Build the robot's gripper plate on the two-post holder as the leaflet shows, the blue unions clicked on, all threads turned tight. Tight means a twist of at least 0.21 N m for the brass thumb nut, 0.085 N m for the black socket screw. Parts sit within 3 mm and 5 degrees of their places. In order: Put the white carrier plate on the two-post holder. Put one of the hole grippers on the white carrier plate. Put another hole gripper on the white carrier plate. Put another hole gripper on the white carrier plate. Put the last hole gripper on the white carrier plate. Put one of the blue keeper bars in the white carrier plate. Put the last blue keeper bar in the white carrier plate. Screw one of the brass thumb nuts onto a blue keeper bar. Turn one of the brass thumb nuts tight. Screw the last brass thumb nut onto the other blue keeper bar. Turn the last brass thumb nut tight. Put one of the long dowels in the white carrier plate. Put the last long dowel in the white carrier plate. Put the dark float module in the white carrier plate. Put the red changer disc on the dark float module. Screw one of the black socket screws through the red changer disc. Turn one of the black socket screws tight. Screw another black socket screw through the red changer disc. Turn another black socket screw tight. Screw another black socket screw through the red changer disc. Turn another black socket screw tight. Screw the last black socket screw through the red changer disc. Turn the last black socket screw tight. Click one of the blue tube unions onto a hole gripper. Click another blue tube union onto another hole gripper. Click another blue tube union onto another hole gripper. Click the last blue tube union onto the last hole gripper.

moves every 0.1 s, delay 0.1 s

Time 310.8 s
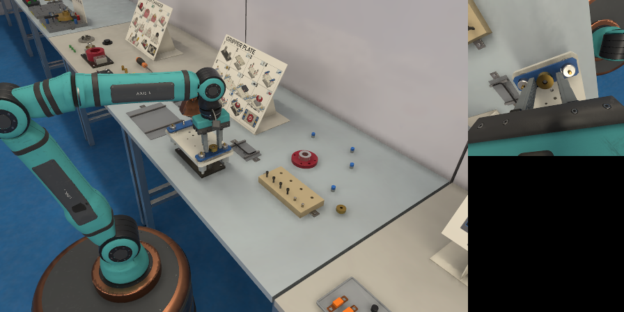C536 R482686511500600500422501437038

R499499499499444500487
R499499499499475500500
R499499499499507500500
R499499499500539500500
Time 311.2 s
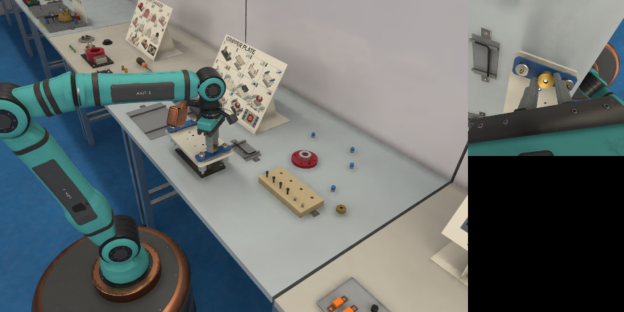C536 R482686511500600500464500407029

R499499499500560500495
R499499499500572500500
R499500499500577500500
R499500498500579500500
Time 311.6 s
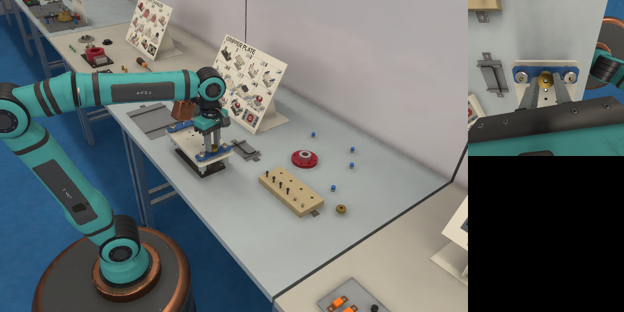C536 R482686511500600500419500441027

R499500498500580500500
R498500498501580500500
R498500498500580500500
R498500498500580500500
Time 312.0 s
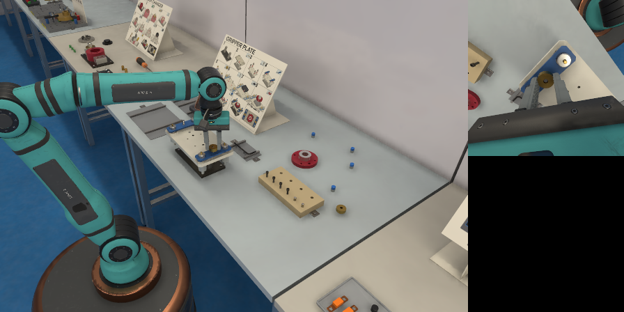C536 R482686511500600500400500510028

R497500498500580501500
R497500498500580501500
R497500498500580501500
R497499499500580501500
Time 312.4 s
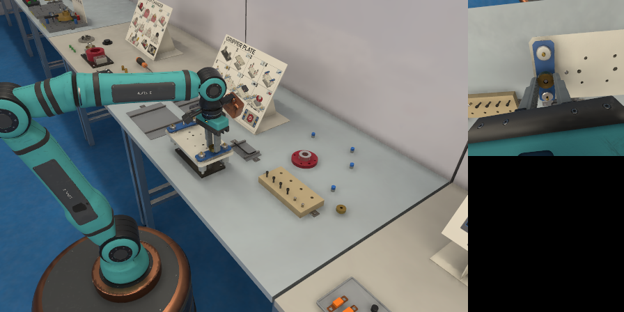C536 R482686511500600501449500586028

R497499499500580500500
R497499499499580500500
R497499499499580501500
R497499499500581501500
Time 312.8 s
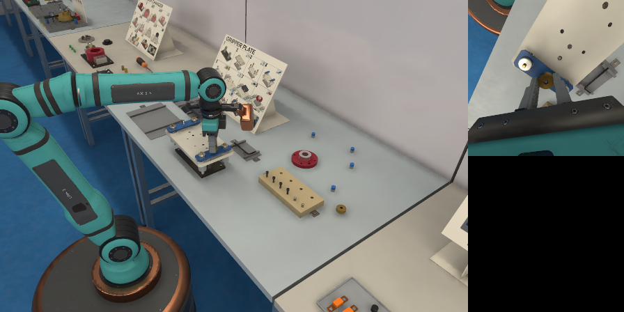C536 R482686511501600501519499598028

R497499499500581501500
R498499500500580501500
R498499500500580501500
R498499500500580501500
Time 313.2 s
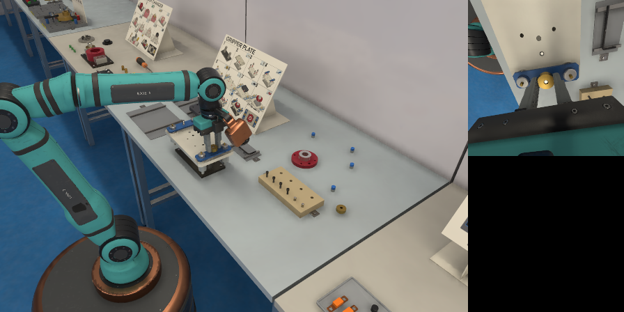C536 R482686511501600500590499543028

R498499500500580501500
R498499500500580501500
R498499500501579501500
R498499500501571501500
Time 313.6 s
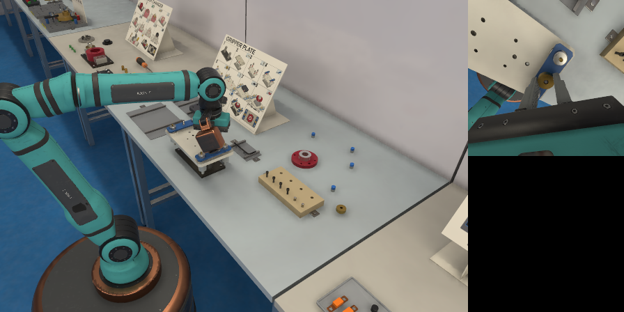C536 R482686511501600500593499462027

R498499500501560501500
R498499500500540501500
R498499500500523501500
hold
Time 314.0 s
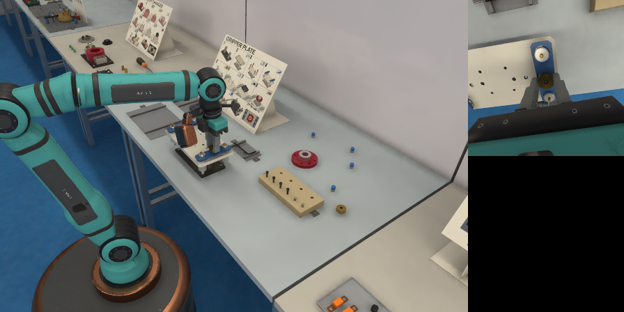C536 R482686511501600500558500419027

hold
hold
hold
R499499500500500500500
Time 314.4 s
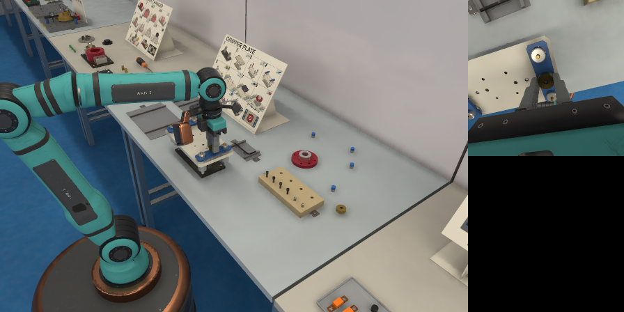C536 R482686511500600500552500414027

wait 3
R498499500500487500510
R498499500500472500500
R498499500500452500500
R498499499500438500500
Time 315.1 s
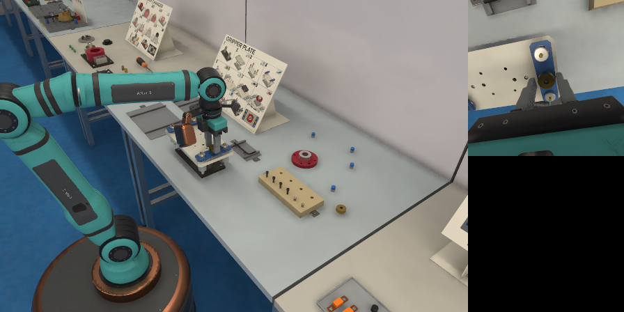C536 R482686511500600500569500428037

R499499499500428500500
R499499499500424500500
R499499500500422500500
R499499500500421500500
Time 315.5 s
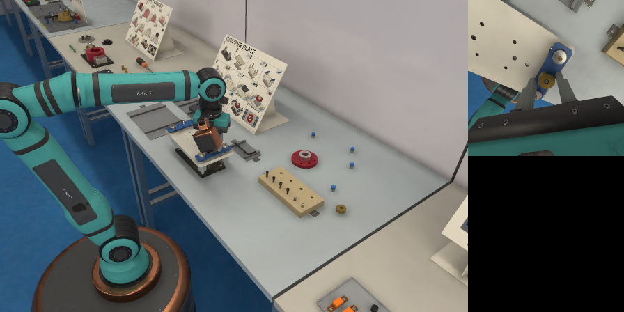C536 R482686511500600500600500496037

R499499500500421499500
R499499500500421499500
R499499499500421499500
R499499499500421500500
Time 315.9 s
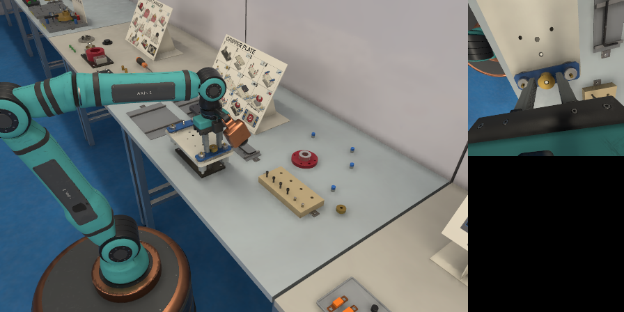C536 R482686511500600500570500572037

R499499499500421500500
R499499500500421500500
R499499500501421500500
R499499500501421500500
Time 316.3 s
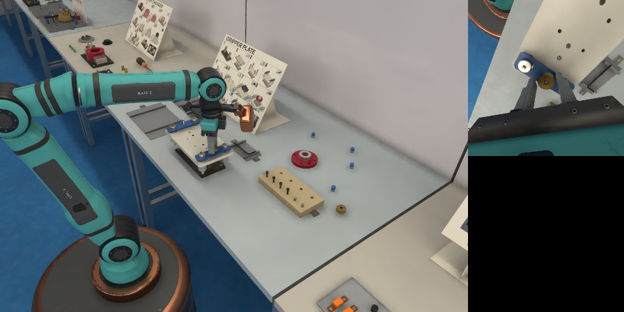C536 R482686511500600500494500600037

R499499499501422500500
R499499499500422500500
R499498499500422500500
R499498500500421500500
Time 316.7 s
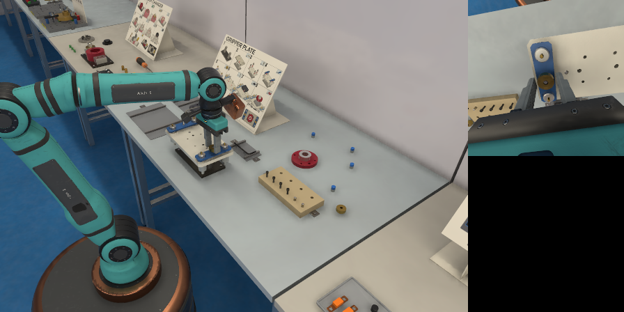C536 R482686511500600500422500563037

R499498500500421500500
R499499500500421500500
R499499499500421500500
R499499499500421500500
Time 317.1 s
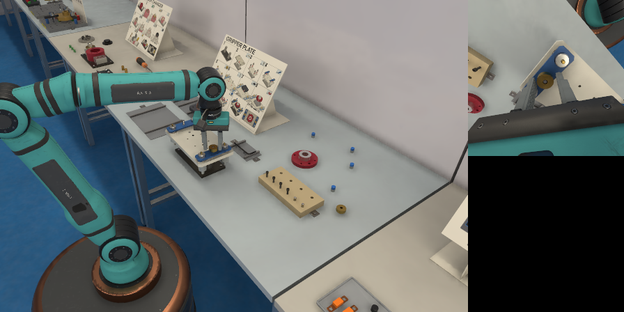C536 R482686511500600500401500485037

R499499499500421500500
R499499500500423500500
R499499500500431500500
R499499500500444500487
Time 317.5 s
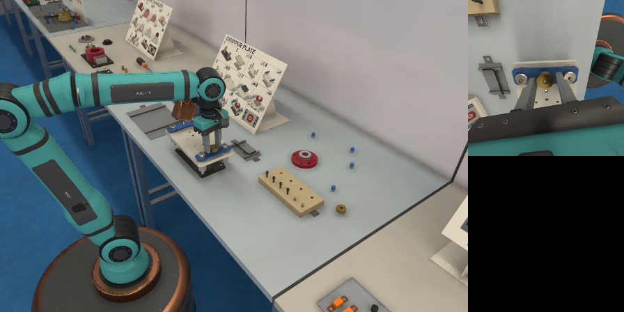C536 R482686511501600500436501423037

R499499500500475500500
R499499500499507500500
R499499499499539501500
R499499499500560501500
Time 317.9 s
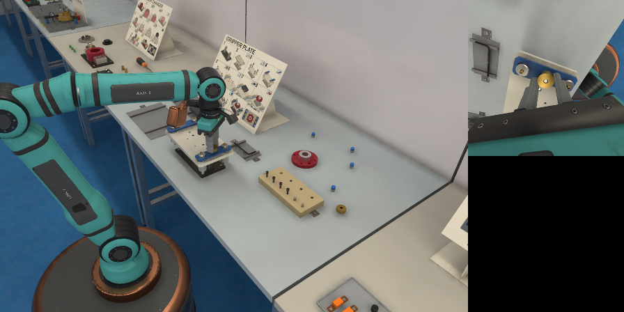C536 R482686511501600500453500412029

R499499499500571500495
R499499499500577500500
R498499499500578500500
R498499499500579500500
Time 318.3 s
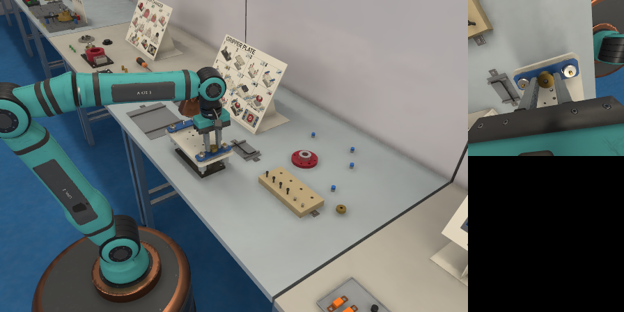C536 R482686511500600500405500469029

R498499499500579500500
R498499499500580500500
R498499499500580500500
R498499499500580500500
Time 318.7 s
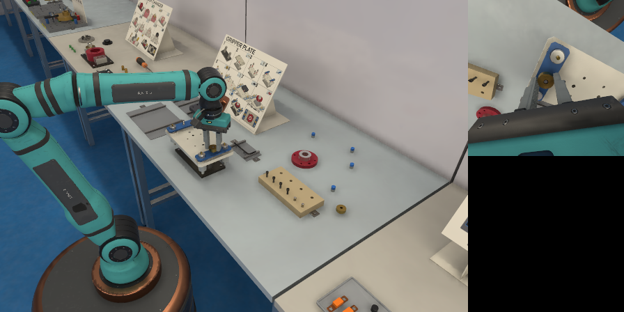C536 R482686510500600500413500550028

R498499500500579500500
R498499500500579499500
R499499500500579499500
R499499500500580500500
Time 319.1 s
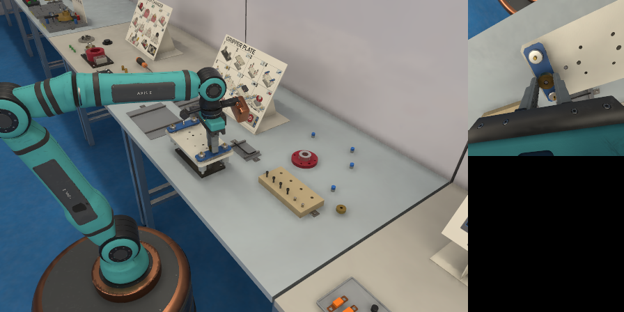C536 R482686510500600500468500595028

R499499500500580500500
R499499500500579500500
R499499499500579500500
R499499499500579500500
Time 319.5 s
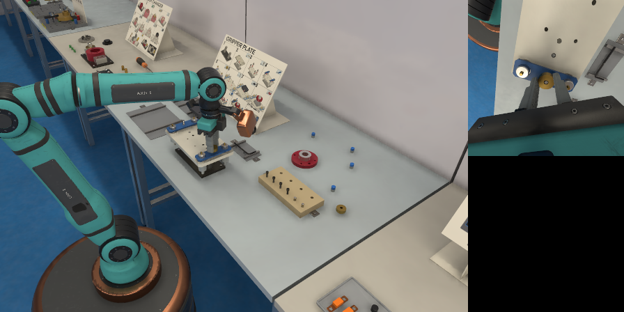C536 R482686511500600500558500582027

R498499499500579500500
R498499499500579500500
R498499499500579501500
R498499499500579501500
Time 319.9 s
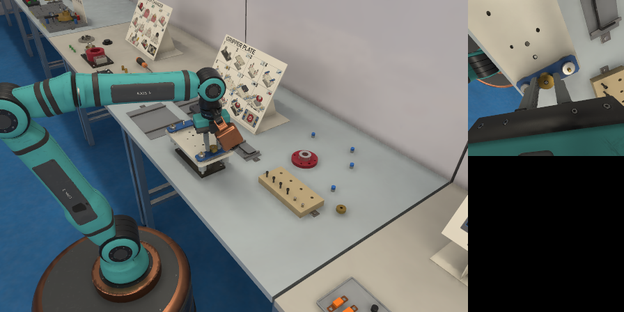C536 R482686511501600501599499512028

R498499498500579501500
R498499498500577501500
R497499499500569501500
R497499499500558501500
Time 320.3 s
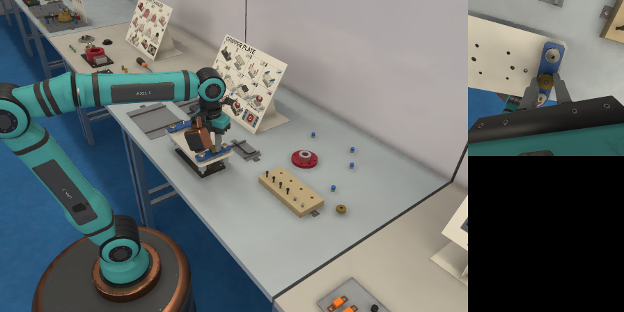C536 R482686511501600500577499436028

R497499499500539502500
R497499499500522502500
hold
hold
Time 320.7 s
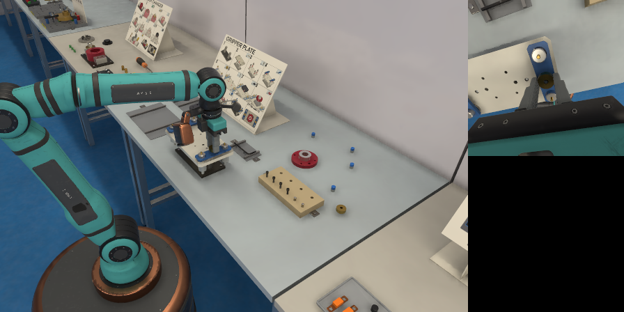C536 R482686511501600500551500414028

hold
hold
R499499500500500500500
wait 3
R499499500500500500500
hold
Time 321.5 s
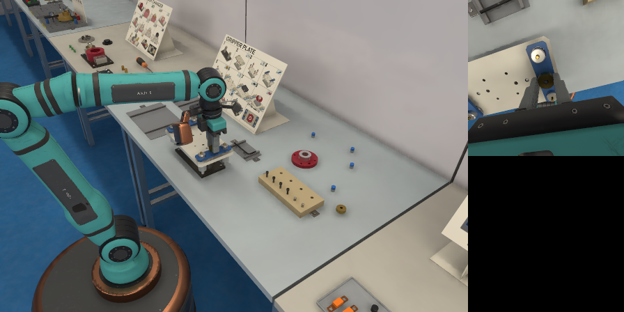C536 R482686511500600500550500413027

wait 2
R499499500500497500510
R498499500500485500500
R497499499500470500500
R497499499500452500500
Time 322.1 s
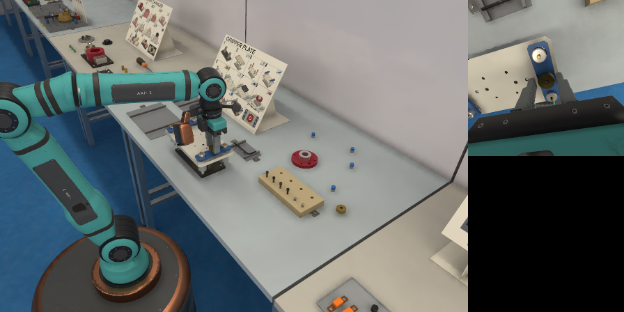C536 R482686511500600500560500420037

R498499499500438500500
R499499500500428500500
R499499500500424500500
R499499500500422499500
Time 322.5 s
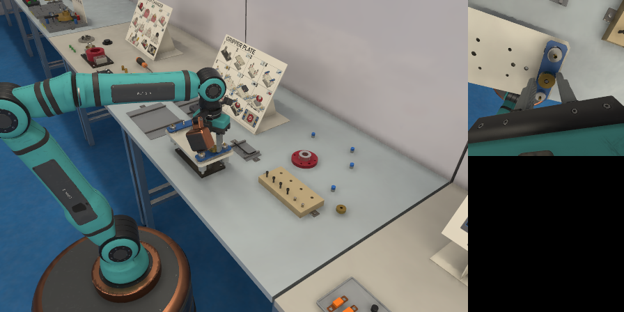C536 R482686511500600500597500476037

R499499499500421499500
R499499499500421499500
R499499499500421499500
R499499500500421499500
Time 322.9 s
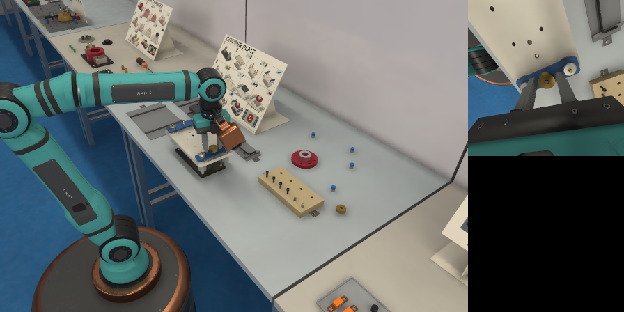C536 R482686511500600500583500556037

R499499500500421499500
R499499500500421499500
R499499499500421500500
R499499499500421500500
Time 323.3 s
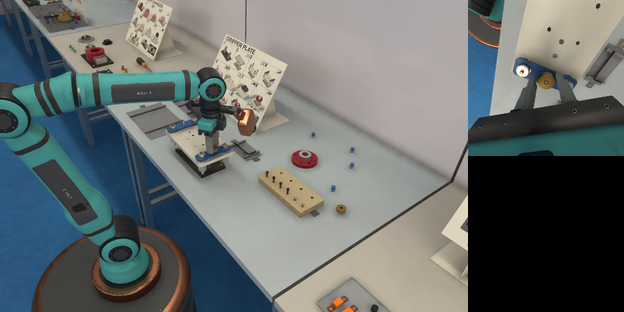C536 R482686511500600500514500599037

R499499499500422500500
R499499500500422500500
R499499500500422500500
R499499500500421500500
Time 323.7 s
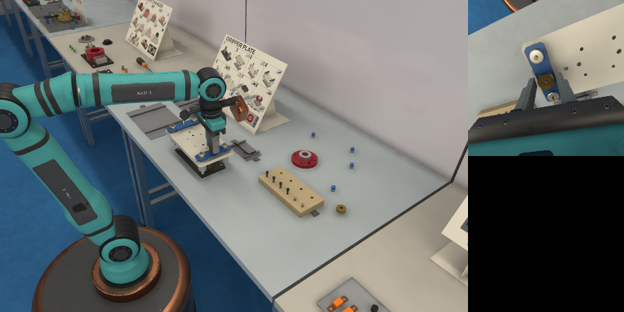C536 R482686511500600500437500578037

R499499499500421500500
R499498499500421500500
R499498499500421500500
R499499500500421500500
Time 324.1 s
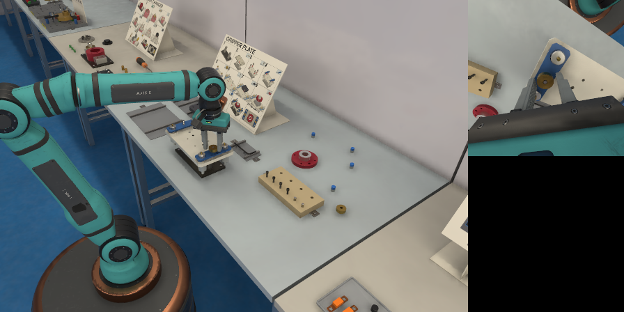C536 R482686511501600500400501505037

R499499500500421501500
R499499500500421501500
R499499500500423501500
R499499500500431500500
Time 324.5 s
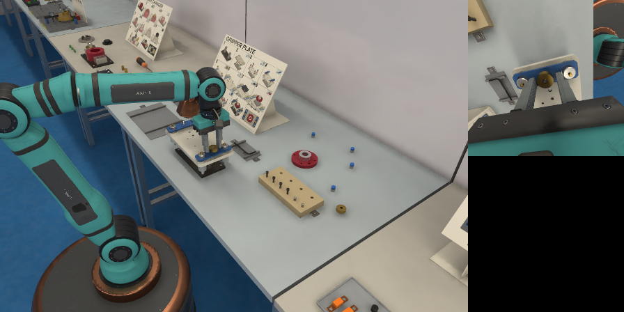C536 R482686511500600500429500430037

R499499499500444500487
R499499499500475500500
R499499499500507500500
R499499499500539500500
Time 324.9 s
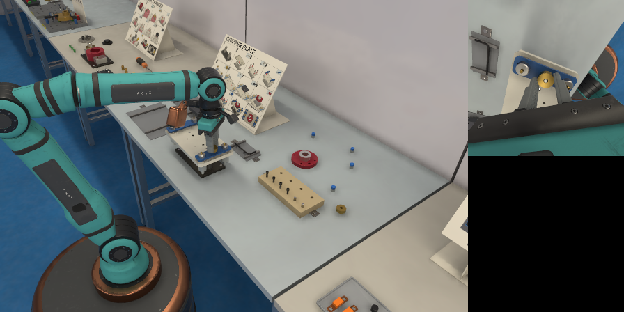C536 R482686511500600501464501407029

R499499499500560500495
R499499499500572500500
R499499499500577500500
R498499499500579500500
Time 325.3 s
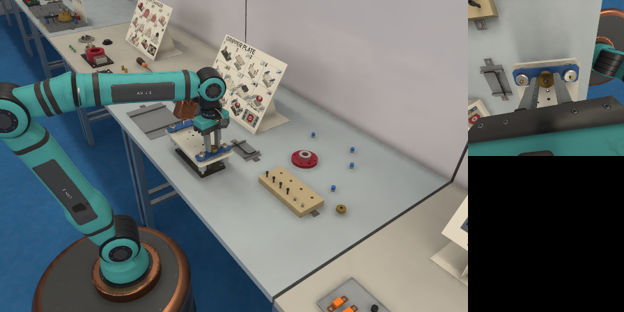C536 R482686511500600500413500450028

R498499499500580500500
R498499499500580500500
R498499499500580500500
R498499499500580500500
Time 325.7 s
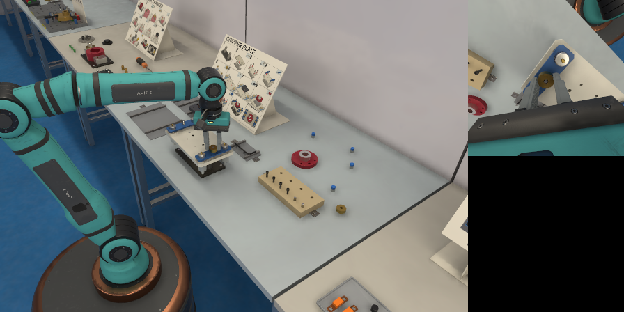C536 R482686511500600500405500530027

R498499499500580500500
R497499499500580500500
R497499499500580500500
R497499499500580500500
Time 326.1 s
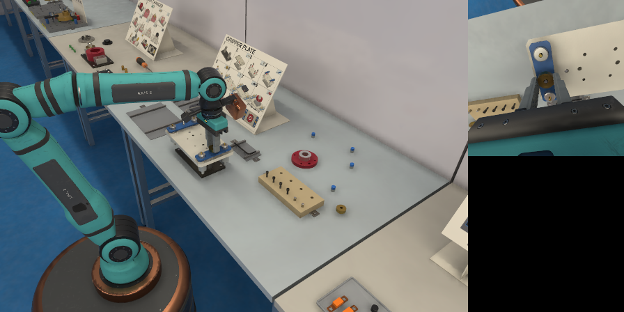C536 R482686511500600500458500591027

R497499499500580500500
R497499500500580500500
R497499500500580501500
R497499500500580501500
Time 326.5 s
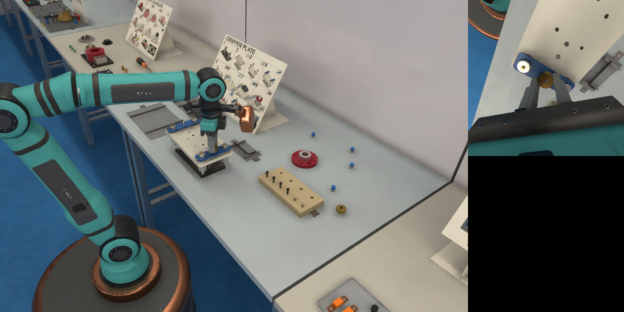C536 R482686511501600500539499592027

R497499500500580501500
R498499500500580501500
R498499500500580501500
R498499500500580501500
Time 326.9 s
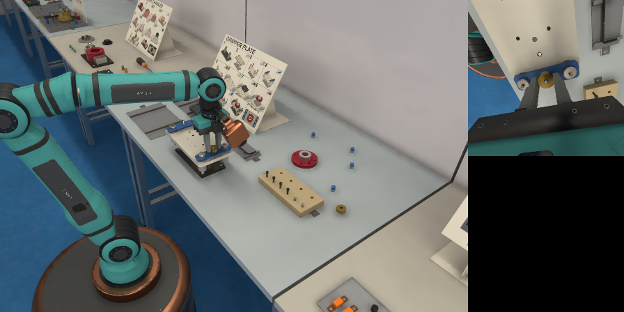C536 R482686511501600500594499533027

R498499500500580501500
R498499500500580501500
R498499500501579501500
R498499500501571501500
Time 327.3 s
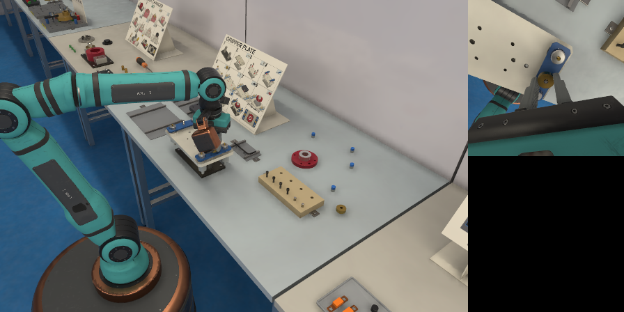C536 R482686511501600500588499453027

R498499500501560501500
R498499500500540501500
R498499500500523501500
hold
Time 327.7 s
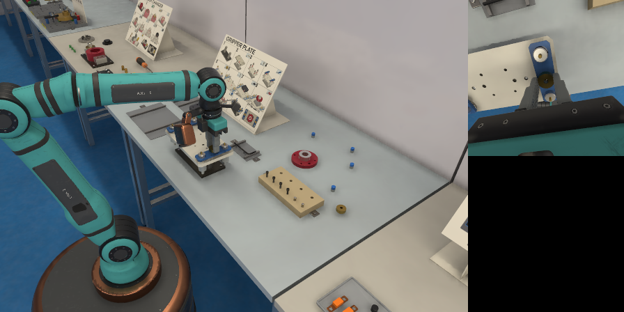C536 R482686511500600500554500416027

hold
hold
hold
R499499500500500500500
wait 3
R498499500500488500510
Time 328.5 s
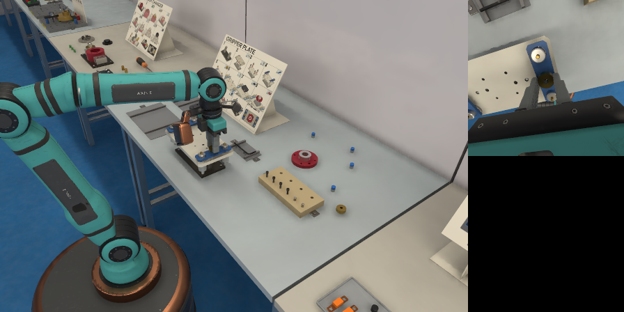C536 R482686511500600500551500414027

R498499500500474500500
R498499500500455500500
R498499499500442500500
R499499499500433500500
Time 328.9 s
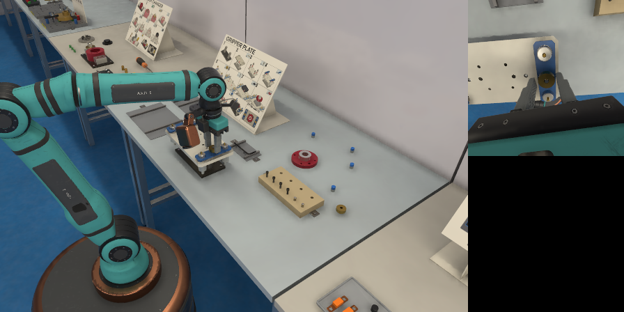C536 R482686511500600500579500438037

R499499499500429500500
R499499500500428500500
R499499500500427499500
R499499500500427499500
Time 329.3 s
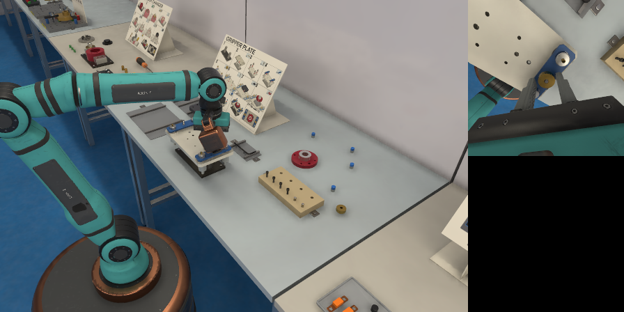C536 R482686511500600500600500508037

R499499499500427499500
R499499499500427500500
R499499499500427500500
R499499500500427500500
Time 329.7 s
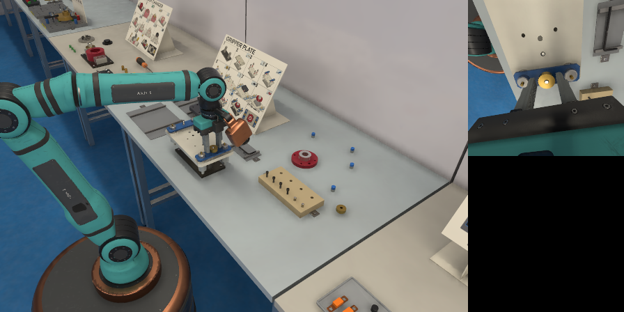C536 R482686511500600500565500576037

R499498500500427500500
R499498500501427500500
R499498500501427500500
R499499499501427500500
